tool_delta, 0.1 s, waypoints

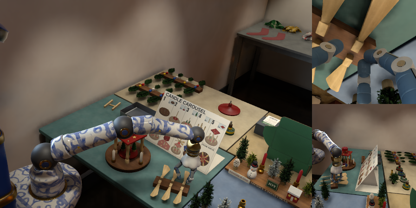R 246 1131 1233, -3 100 -5, 95 1 -32, 21, tips 0 -39 147, 7 4 147, -8 5 147. Base. Camera 1937, 4 51 86, 100 -9 0

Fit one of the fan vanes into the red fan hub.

R500499507499500500494t500502500i498498500m503499500 B499500500
